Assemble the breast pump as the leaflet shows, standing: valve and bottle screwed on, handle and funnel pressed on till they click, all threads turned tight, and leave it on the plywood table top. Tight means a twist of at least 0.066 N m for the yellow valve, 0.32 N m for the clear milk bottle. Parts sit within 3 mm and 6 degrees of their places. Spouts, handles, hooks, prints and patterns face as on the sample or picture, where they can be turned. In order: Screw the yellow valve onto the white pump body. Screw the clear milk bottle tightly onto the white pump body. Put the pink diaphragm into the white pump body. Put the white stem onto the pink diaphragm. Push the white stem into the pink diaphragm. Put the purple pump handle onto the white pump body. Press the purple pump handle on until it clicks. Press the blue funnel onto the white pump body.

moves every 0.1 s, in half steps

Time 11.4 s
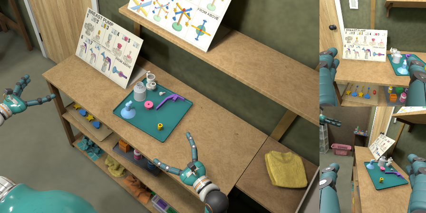C552 R527729375445507583579472555126t500425646i512574647m488574647e561798311 L393727441557506582582503442126t500575645i512426647m488426647e307776383

hold
R500496500 L500496500
R500488498e500490496 L500488498e502492502
R500480498e499480492 L500478498e502484500
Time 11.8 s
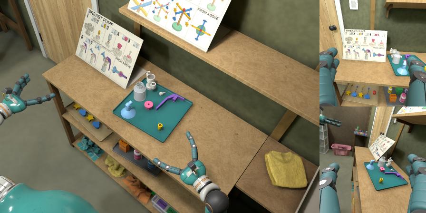C552 R527727374445507583579472555126t500425646i512574647m488574647e561797311 L393725441557506582582503442126t500575645i512426647m488426647e307775384

R500470498e499470492 L498470498e502474498
R500462500e498462494 L498462500e500466498
R498454500e500454494 L500454500500500500500e500456500
R498448500e504448494 L500446500e500450500
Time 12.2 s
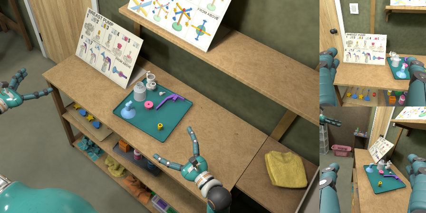C552 R527719374445507583579472555126t500425646i512574647m488574647e561788309 L393717440557506582582503442126t500575645i512426647m488426647e307767384

R500446500502500500500e504446494 L500446500e500448502
R502452500e502454494 L500454500e500454500
R500462500e498462496 L500462500502500500500e500462496
R500462500e498462498 L500462500e500464496
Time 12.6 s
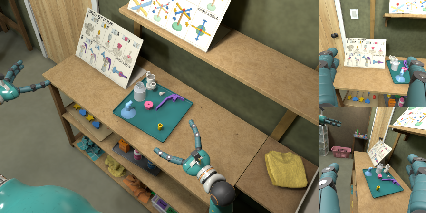C552 R527708374445506583579472554126t500425646i512574647m488574647e562778308 L393706440558505582582503442126t500575645i512426647m488426647e307757384

R500462498e498460498 L500462498e500462498
R500462498e498462496 L500462498e500462498
R500460500e498458496 L500460500e500458498
R500458500e498458496 L500458500e500458496
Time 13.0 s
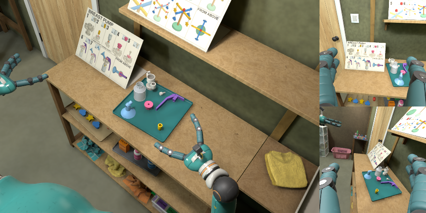C552 R527699374445506583579472554126t500425646i512574647m488574647e562769308 L392696440557505582582503442126t500575645i512426647m488426647e307748383

R500458498e498456496 L500456498e498456496
R500460498e496458496 L500460498e498458494
R498458500500500498500e496458496 L500458500e498458494
R498456500e496456496 L500456500500500498500e498456494
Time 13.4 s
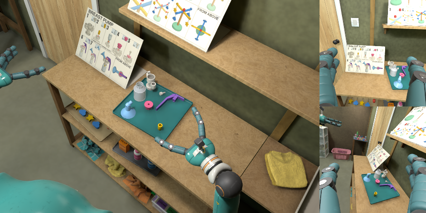C552 R527689374445506583579471554126t500425646i512574647m488574647e561759307 L392687440558505582582503442126t500575645i512426647m488426647e307738382

R500456498e495456494 L498456498e499456492
R500458498e493458491 L498458498e499458490
R500456498502500500500e491456489 L500456498502500500500e499454490
R500458500e491458489 L500458498e499454488
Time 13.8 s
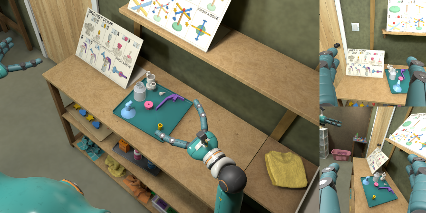C552 R527679373445506583579470554126t500425646i512574647m488574647e559749305 L392677439557504582582503442126t500575645i512426647m488426647e307728380

R500458500e491456489 L500458500e499452488
R500458500e491454487 L500458500e499452486
R502462500e489456485 L500462500e497454484
R502470502498500500500e485462483 L500472502498500502500e499460482
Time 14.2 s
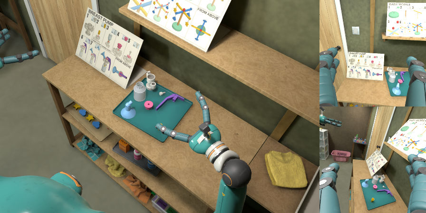C552 R527671373445506583579471554126t500425646i512574647m488574647e557739302 L392668439557504582582503442126t500575645i512426647m488426647e306718377

R502482504e482470478 L502484504e500468480
R502494506498502502500e488482479 L504496506498500500500e499480486
R501506508496502502500e497494488 L504508506496500500500e500494496
Re502498496 L502508506
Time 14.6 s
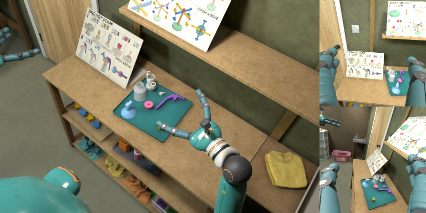C552 R527670375445507583579473555126t500425646i512574647m488574647e555735299 L393668441557506582582502442126t500575645i512426647m488426647e306714374

hold
R500492496
hold
L500498496500500502500t500496500i500504500m500504500
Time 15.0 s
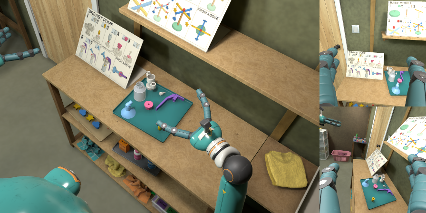C552 R527670375445507583579472554126t500425646i512574647m488574647e555735298 L393668441557506582582502442126t500575645i512426647m488426647e306714374

L503508492494500505500t500488500i500512500m500512500
L505524486485500509500t500488500i500512500m500512500
L510548475473500514500t500490500i500511500m500511500
L517570465462502521500t500493500i500511500m500511500
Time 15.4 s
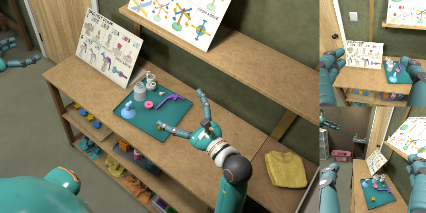C552 R527670375445507583579472554126t500425646i512574647m488574647e555735299 L395677437556524579581500442104t500561646i512440647m488440647e305709374

L523588458454502528500t500494500i500511500m500511500
L526602452447502532500t500495500i500511500m500511500
L528606448447500534500t500494500i500511500m500511500
L528606448449500536500t500493500i500511500m500511500e540466551
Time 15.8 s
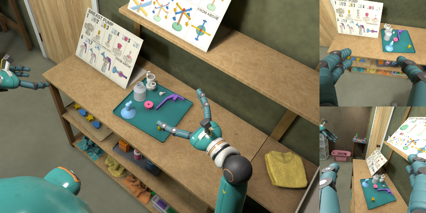C552 R527670375445507583579472554126t500425646i512574647m488574647e555735298 L400701426546564562582497442084t500555646i512454647m488454647e306695376

L528604448453500536500t500492500i500511500m500511500e561500569
L530604448455498536500t500491500i500512500m500512500
L526594452461496535500t500491500i500512500m500512500
L522582458469496530500t500491500i500512500m500512500
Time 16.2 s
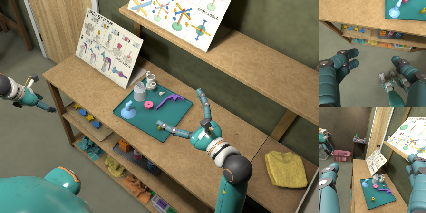C552 R527670375445507583579472554126t500425646i512574647m488574647e555735299 L406723415524589538583501445060t500544646i512467647m488467647e320698391

L515558467478498520500t500491500i500505500m500505500
L508536481487498513500t500489500i500506500m500506500
L503518490t500488500i500504500m500504500
L500504498498500502500i500501500m500501500
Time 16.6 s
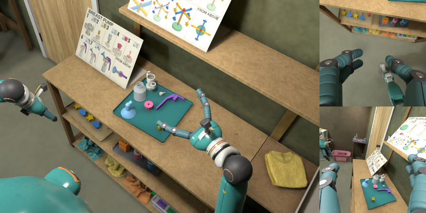C552 R527670375445507583579472554126t500425646i512574647m488574647e555735299 L407731411516594530584503446040t500531646i512474647m488474647e328701396

Lt500491498i500508498m500508498
L500498500t500496500i500501500m500501500
Lt500491497i500507498m500507498
Lt500499500i500498500m500498500
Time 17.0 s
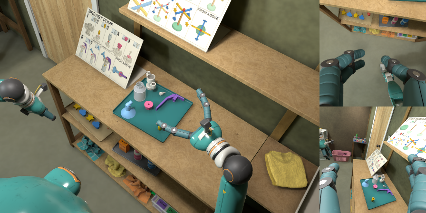C552 R527670375445507583579472554126t500425646i512574647m488574647e555735299 L407731411516594530584503445027t500523644i512478646m488478646e328701396

Rt500508500i500492500m500492500
R500502500t500512500i500488500m500488500 Lt500503501i500497501m500497501
Rt500511500i500489500m500489500
Rt500509499i500490499m500490499
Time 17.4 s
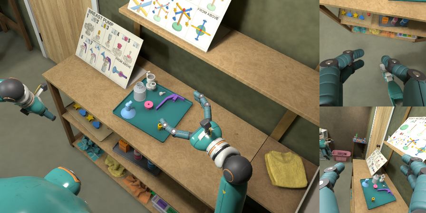C552 R527670375445507583579472554108t500437646i512562647m488562647e555735299 L407730411516594530584503445032t500525645i512476646m488476646e328701396

Rt500507500i500489500m500489500
Rt500506500i500489500m500489500
Rt500506500i500488500m500488500
Rt500507500i500489500m500489500
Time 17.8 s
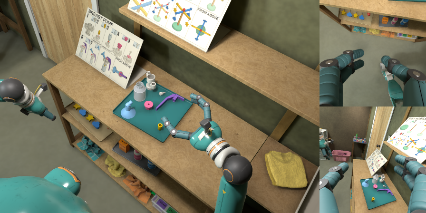C552 R527670375445507583579472554086t500445646i512548647m488548647e555735299 L407730411516594530584503445032t500525645i512476647m488476647e328701396

Rt500507500i500489500m500489500
Rt500508500i500488500m500488500 B505499496
Rt500508500i500488500m500488500 B516498486
Rt500509500i500488500m500488500 B529497475
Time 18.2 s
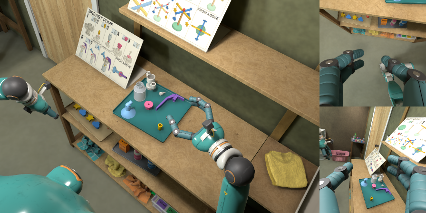C552 R531670374448507585581472552064t500454646i512534647m488534647e556735299 L412730414517594530582503443032t500525645i512476647m488476647e331701401

Rt500509500i500488500m500488500 B542495465
Rt500510500i500495500m500495500 B551493457
Rt500512500i500495500m500495500 B557492451
Rt500512500 B561492448
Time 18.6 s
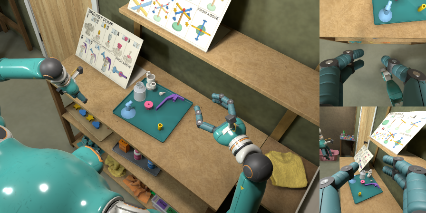C552 R551670381460507591587472541043t500467646i512526647m488526647e565735301 L439730437521594527574503432032t500525645i512476647m488476647e354701431

Rt500502499i500496499m500496499 B561491448
Rt500511497i500490497m500490497 B558491450
Rt500503499i500498499m500498499 B552493455
Rt500512498i500494499m500494499 B544494462
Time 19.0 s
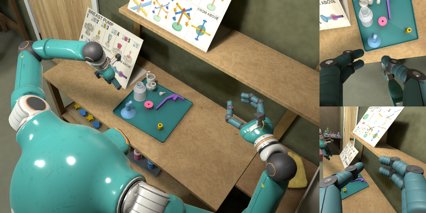C552 R574670384473507596592473528028t500475644i512520645m488520645e575735303 L471731455524594523563503422032t500525645i512476647m488476647e387701463

Rt500500501i500505501m500505501 B534496471
B521498482
Ri500505501m500505501 B508499493
hold
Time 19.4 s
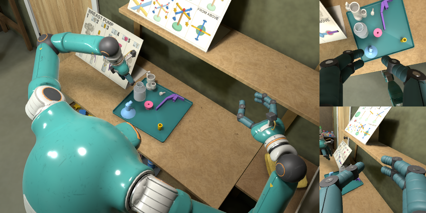C552 R581670384478507597593472523032t500475645i512524646m488524646e580735303 L481731460525594522559503420032t500525645i512476647m488476647e401701474

hold
hold
hold
hold
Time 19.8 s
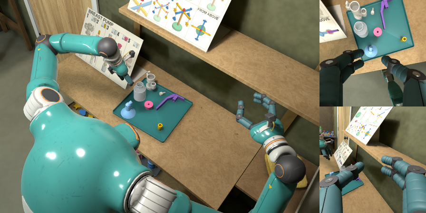C552 R580670384478507597593472523032t500475645i512524646m488524646e580735303 L481730460526594522559503420032t500525645i512476647m488476647e401701474

hold
hold
L506510495
L517524489500502500500
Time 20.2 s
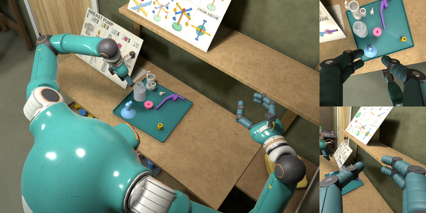C552 R580670384478507597593472523032t500475645i512524646m488524646e580735303 L482732459526594522559503420032t500525645i512476647m488476647e402702474

L530542480
L542556473498504498500
L555572464
L564584459500504498500
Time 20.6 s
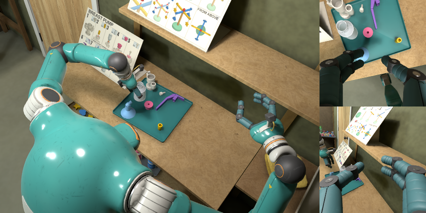C552 R580670384478507597593472523032t500475645i512524646m488524646e580735303 L492746453527594521557502418032t500525645i512476647m488476647e411710474

L566590457500506498500
L566590457498506498500
L566588457
L564588459500504498500
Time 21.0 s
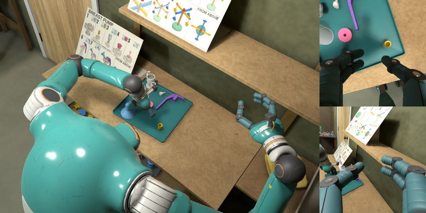C552 R580670384478507597593472523032t500475645i512524646m488524646e580735303 L507766443528594519554501416032t500525645i512476647m488476647e426724470

L557580465500504496500
L546566472
L532546481500502498500
L521528488
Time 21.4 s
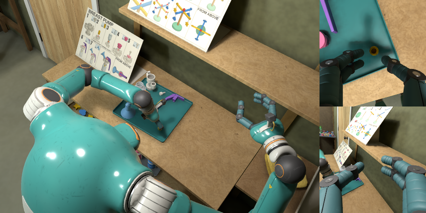C552 R580670384478507597593472523032t500475645i512524646m488524646e580735303 L516779438530594519553501415032t500525645i512476647m488476647e434733465

L510514495
L502504498
hold
hold
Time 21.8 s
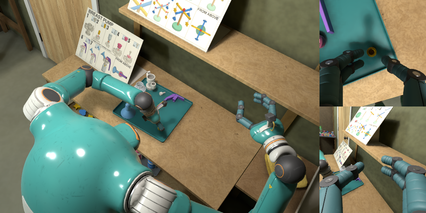C552 R580670384478507597593472523032t500475645i512524646m488524646e580735303 L517780437530593519553500415032t500525645i512476647m488476647e435734464

L506512504
L509526507498500500500
L510532505
L510528505t500497500i500504500m500504500
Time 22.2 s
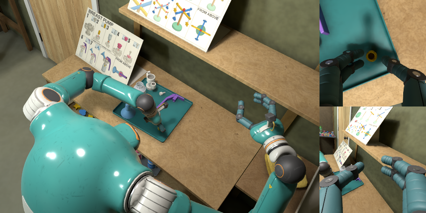C552 R580670384478507597593472523032t500475645i512524646m488524646e580735303 L518784438530594518553500415032t500525645i512476647m488476647e435735463

L508518505t500496500i500505500m500505500
L504510502t500496500i500505500m500505500
Lt500496500i500505500m500505500
Lt500496500i500505500m500505500
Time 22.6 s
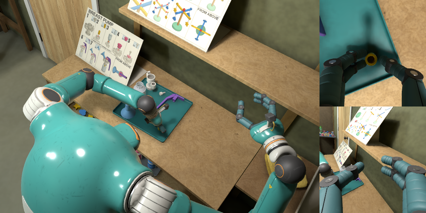C552 R580670384478507597593472523032t500475645i512524646m488524646e580735303 L519787439530594518553500415021t500520645i512482647m488482647e436736462

Lt500496500i500505500m500505500
Lt500496500i500505500m500505500
Lt500496500i500505500m500505500
Lt500501500i500501500m500501500
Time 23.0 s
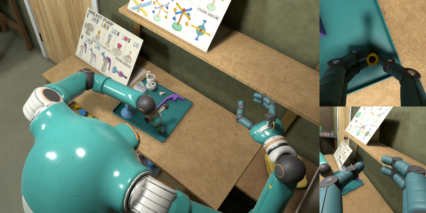C552 R580670384478507597593472523032t500475645i512524646m488524646e580735303 L519787439530594518553500415015t500518646i512485647m488486647e436736463

Lt500496499i500503499m500503499
Lt500492496i500506497m500506497
Lt500488496i500508497m500507497
Lt500490496m500507497
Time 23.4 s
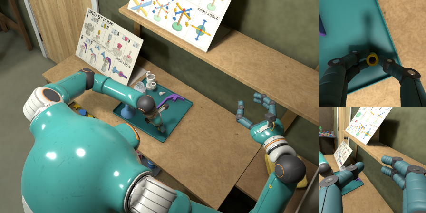C552 R580670384478507597593472523032t500475645i512524646m488524646e580735303 L519787439530594518553500415012t500516645i512486646m488487646e436736463

Lt500490496i500508497m500508497
hold
R500502500500500502500
R496506504499498510500 L500494500t500491497
R489512507500496522500 L500484500498500500500
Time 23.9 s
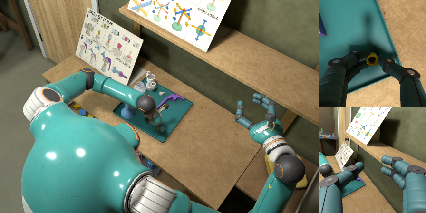C552 R580671384476506597594477524032t500475645i512524646m488524646e579736303 L519786439530594518553500415012t500516645i512487646m488487646e436736463

R481524514499492540500 L500466500492492499500
R472538522497488556500 L502448498484484499500
R462552527496482572500 L504426496470472500500
R456562528495478584500 L505408492460458503500
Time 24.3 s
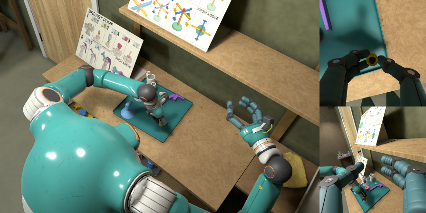C552 R572680389466495594591523534032t500475645i512524646m488524646e573746304 L520773438529596507566485426012t500516645i512487646m488487646e436733464

R449570530491474588500 L507396487451446506500e524486500
R445576530489472587500 L510392479445438510500e532482499
R443580530487468585500 L512394473445432514500e535456509
R442582527485466585500 L515398467448430520500e533432517
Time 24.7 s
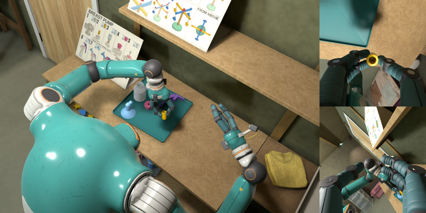C552 R560697395455476586548575546032t500475645i512524646m488524646e556764306 L522749432525595480592471475012t500516645i512487646m488487646e442727465

R442582527483464583500 L515400461452426524500e537436509
R442580525483460581500 L516406457456422528500e534436507
R442580525484456579500 L516414457459418531500e530442504
R444576526482454577500 L517418461463418531500
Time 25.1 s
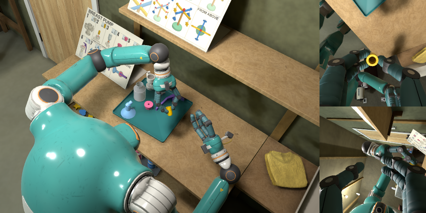C552 R547714401451456575480590539032t500475645i512524646m488524646e535775307 L525729423522590463592493538012t500516645i512487646m488487646e450713467

R448570526482450575500 L515430465468426529500
R454562524482448571500 L512446473474438526500
R460550521485452561500 L507464483480456518500
R468538518488458549500 L505478490487472513500
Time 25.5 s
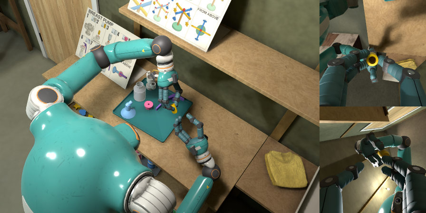C552 R537725405452439563428569512032t500475645i512524646m488524646e523778309 L527718417524587457569517571012t500516645i512487646m488487646e454706466

R479524512491468533500 L502490494494486505500
R489512509494480520500 L502498498
R496506504497492510500 L500502500500500500500
hold
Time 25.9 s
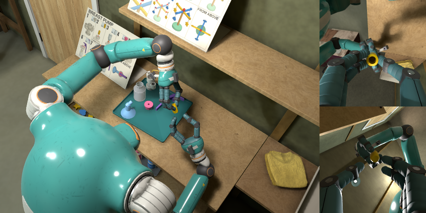C552 R534728407453435559419558500032t500475645i512524646m488524646e521779311 L528717417524587456565519573012t500516645i512487646m488487646e455706466

R500500500500500500500
R500500500
hold
R496498506502500502500
R491494511504502504500
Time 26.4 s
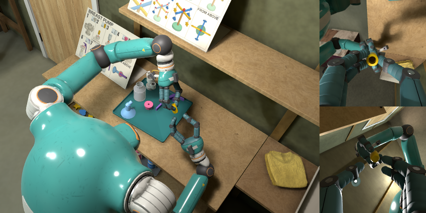C552 R534728407453434559418558500032t500475645i512524646m488524646e521779311 L528717417524587456566519573012t500516645i512487646m488487646e455706466

R487488515505502506500
R484484519505502506500
R487484517
R489488511t500503500i500497500m500497500
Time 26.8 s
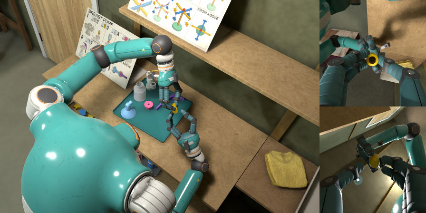C552 R531725411457430557416554503032t500475645i512524646m488524646e517779315 L528717417524587456566519573012t500516645i512487646m488487646e455706466

R493492507t500504500i500496500m500496500
R498494506t500504500i500496500m500496500
Rt500504500i500496500m500496500
Rt500504500i500496500m500496500
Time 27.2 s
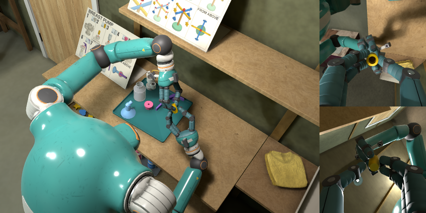C552 R530723412457430557416554503024t500479645i512520646m488520646e518779316 L528717417524587456566519573012t500516645i512487646m488487646e455706466

Rt500504500i500496500m500496500
Rt500504500i500496500m500496500
Rt500504500i500496500m500496500
Rt500504500i500501500m500496500
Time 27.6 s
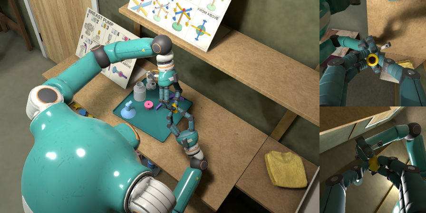C552 R530723412457430557416554503015t500484645i512517647m488515646e518779316 L528717417524587456566519573012t500516645i512487646m488487646e455706466

Rt500499500i500501500m500496500
Rt500503499i500496499m500498499
Rt500510496i500490497m500493497
Rt500511496
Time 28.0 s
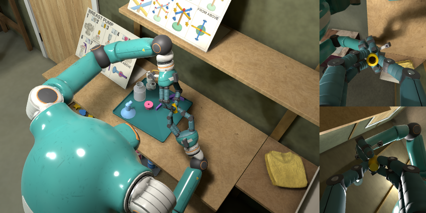C552 R530723412457430557416554503013t500485645i512516646m488514646e518779316 L528717417524587456566519573012t500516645i512487646m488487646e455706466

Rt500512495i500491497m500492497
Rt500512495i500490497m500491497
Rt500512495
Ri500489496 Lt500493497i500505498m500506498
L500498502t500497499i500502499m500502499
Lt500501500i500499500m500499500
Lt500502500i500498500m500498500
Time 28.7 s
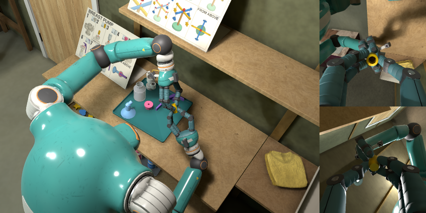C552 R530723412457430557416554503012t500486645i512516646m488514646e518779316 L528717417524587456566519573015t500517645i512485646m488485647e455706466

Lt500503500i500497500m500497500
Lt500504500i500496500m500496500
Lt500507500i500491500m500490500
Lm500492500
